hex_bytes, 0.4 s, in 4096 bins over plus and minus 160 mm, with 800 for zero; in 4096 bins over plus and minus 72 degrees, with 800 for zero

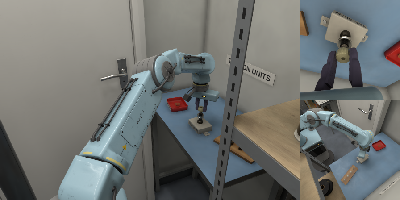R 187 504 821, -1 100 0, -85 -1 53, 23. Camera 609, -2 49 87, 100 5 0

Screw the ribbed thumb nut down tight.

7947DC8017FC802D45FFF
